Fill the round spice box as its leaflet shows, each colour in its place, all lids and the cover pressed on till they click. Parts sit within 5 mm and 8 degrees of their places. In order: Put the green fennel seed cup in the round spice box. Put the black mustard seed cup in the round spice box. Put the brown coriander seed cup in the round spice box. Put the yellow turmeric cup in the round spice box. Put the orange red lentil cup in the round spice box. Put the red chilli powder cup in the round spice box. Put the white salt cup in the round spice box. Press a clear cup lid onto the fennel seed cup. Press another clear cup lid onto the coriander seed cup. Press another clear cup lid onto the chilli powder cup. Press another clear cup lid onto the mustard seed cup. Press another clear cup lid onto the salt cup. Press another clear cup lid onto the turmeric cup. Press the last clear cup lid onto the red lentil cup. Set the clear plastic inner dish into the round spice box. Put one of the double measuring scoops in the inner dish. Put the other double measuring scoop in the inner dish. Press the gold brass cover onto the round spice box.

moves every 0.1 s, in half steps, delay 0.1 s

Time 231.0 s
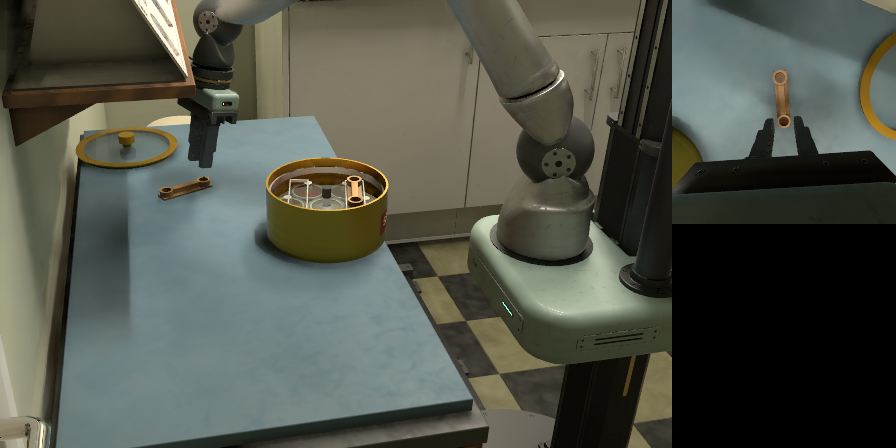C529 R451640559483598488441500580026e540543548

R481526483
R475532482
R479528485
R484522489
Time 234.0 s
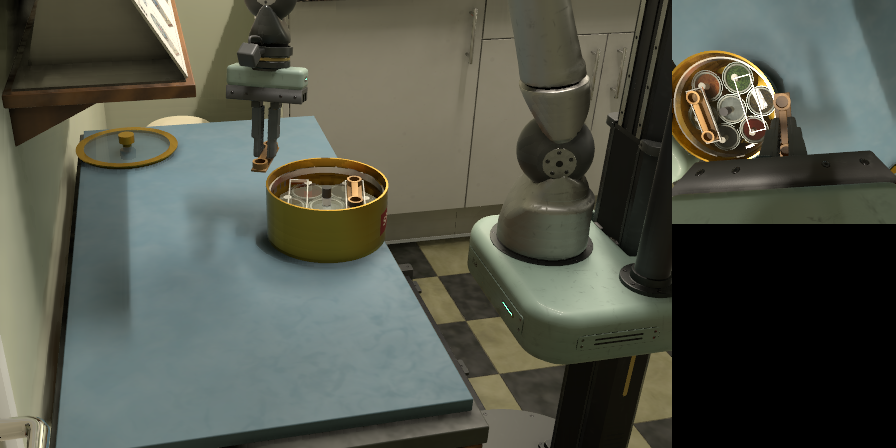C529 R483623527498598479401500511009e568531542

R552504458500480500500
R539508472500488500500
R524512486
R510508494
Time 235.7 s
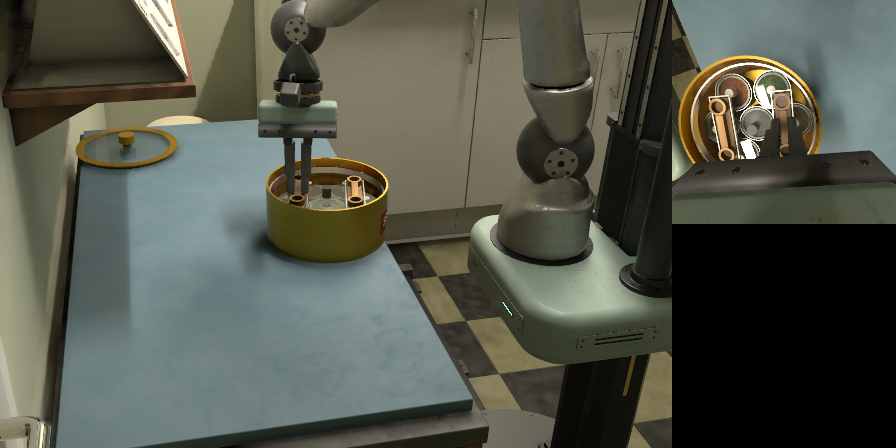C529 R492633520500598479400500501022e570530540

hold
hold
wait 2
R498480501
R494460506
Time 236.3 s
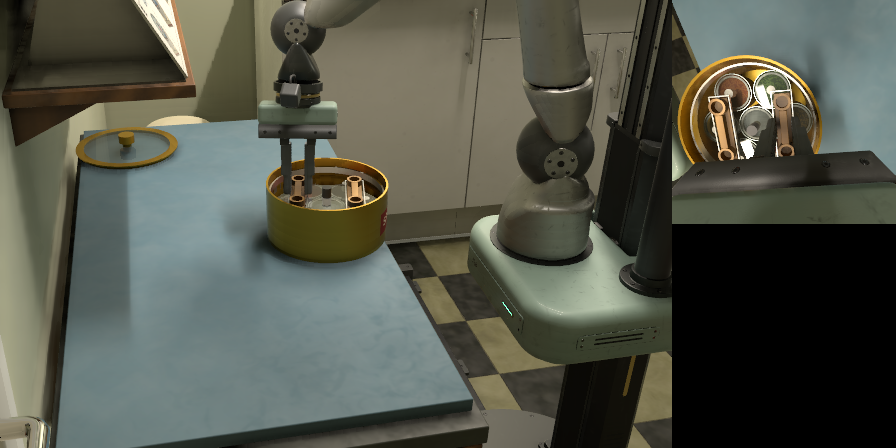C529 R492631520500598479400500501019e571530540

R479458527498502501500
R457466549497506499500
R441478565496516500500
R434490572494524501531
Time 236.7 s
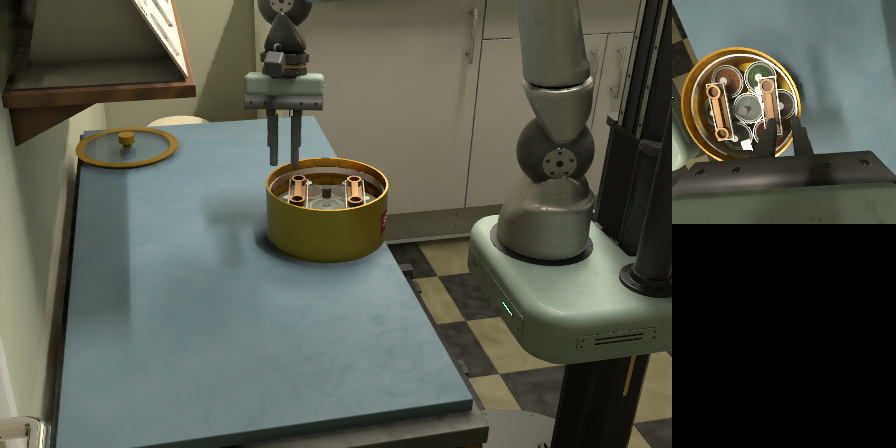C529 R483624530498597477400500507019e568531542

R433498575491530501500
R432502573489534502500
R432506573490534503500
R434510572491534505500
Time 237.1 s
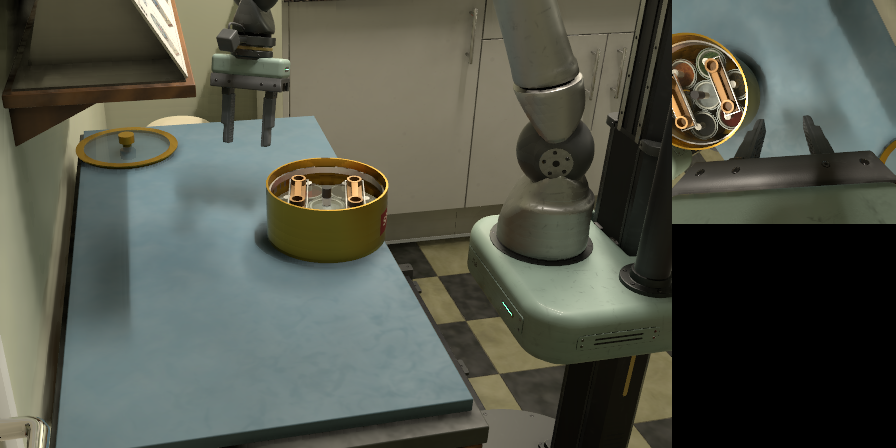C529 R468624547491595472405500531050e556535548

R434512572491536505500
R434514572491536505500
R434516572491536505500
R434516572492536507500
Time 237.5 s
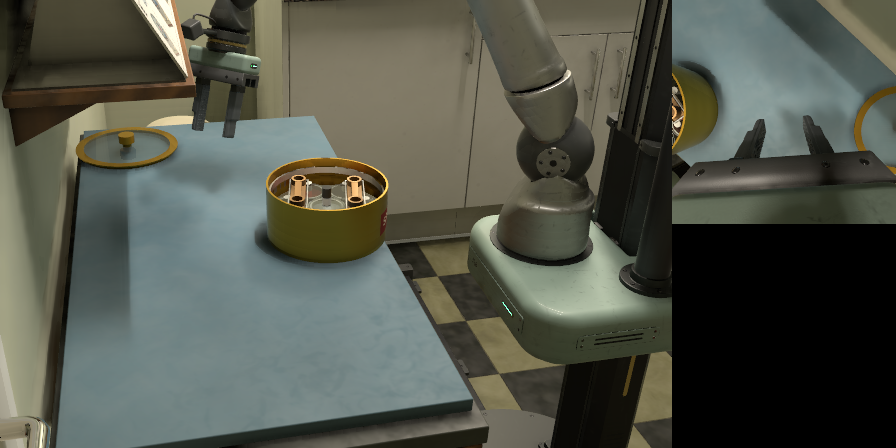C529 R453627563480593469417501556050e546541555

R435516571493534509500
R435518571493534509500
R434520569493536509500
R434522572493536509500
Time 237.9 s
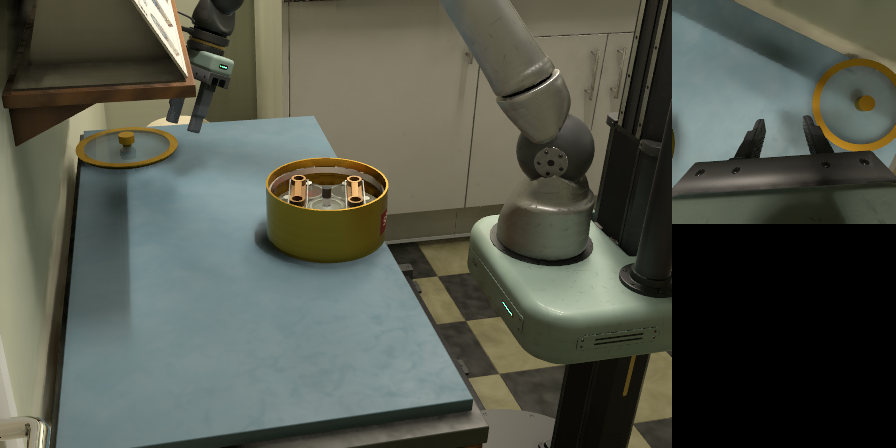C529 R437632581465589472438500579050e536548562

R435522574495532508500
R434522572495528508500
R442520563497520507500
R453516554500510504500
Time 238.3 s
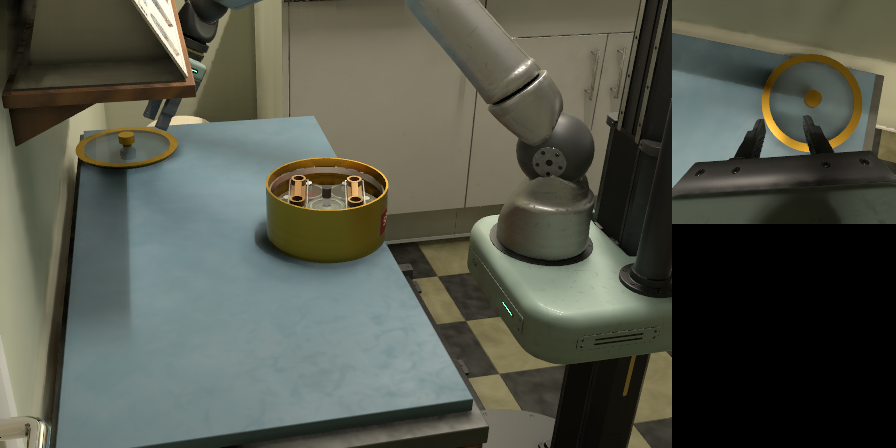C529 R424636595457587476453501588050e527559569

R467510538501504502500
R479506524
R492502510
R498502504
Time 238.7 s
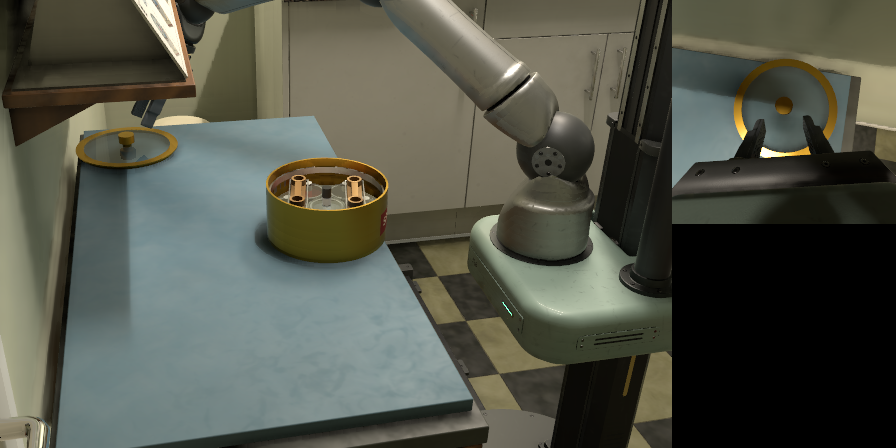C529 R419638601456587477454500589050e522565572

R500500500
hold
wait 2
R489512493
R477526488
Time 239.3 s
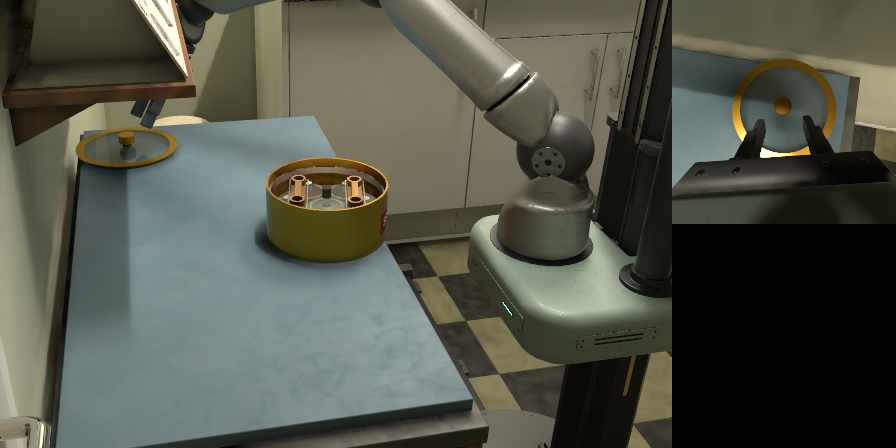C529 R419638600456587477454500589050e522566572

R473532486
R477530488498502501500
R480524491
R487516494
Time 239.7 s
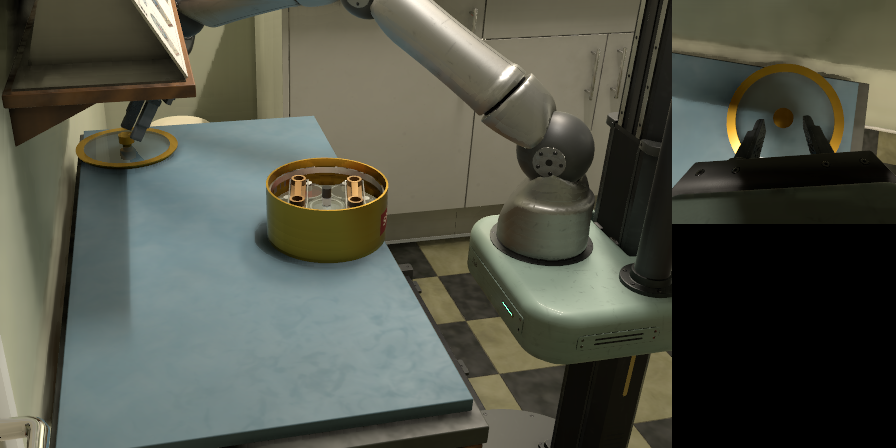C529 R413645598456587477455501589050e517571572

R492508495
R496506498
hold
hold
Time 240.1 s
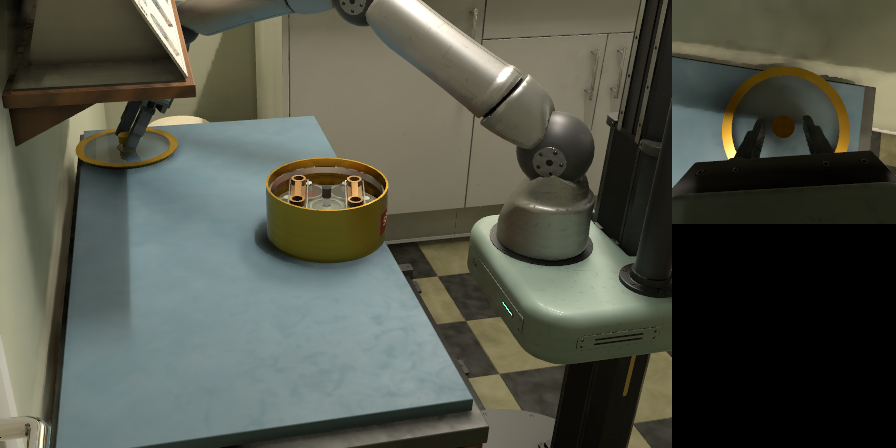C529 R412646597455587477455501589050e517572572

R500498500500500500460
R500500500500500500460e498500492
R500500500500500500467
hold
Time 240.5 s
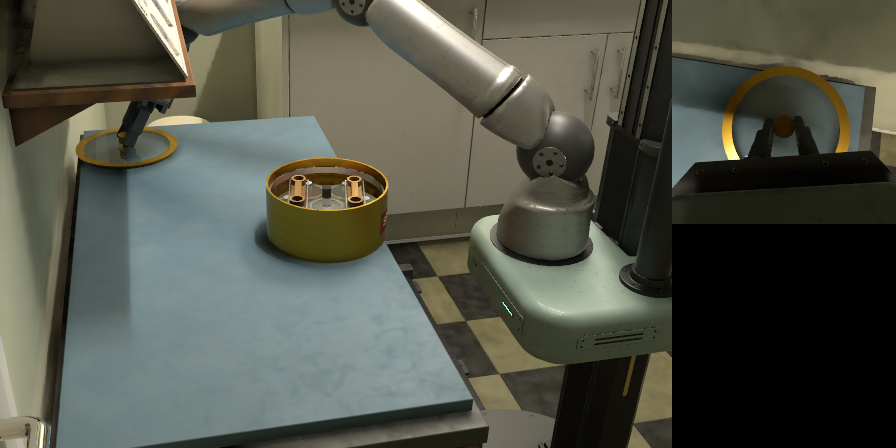C529 R412646597455587477455500589027e516572571

hold
hold
R511490496
R527478486
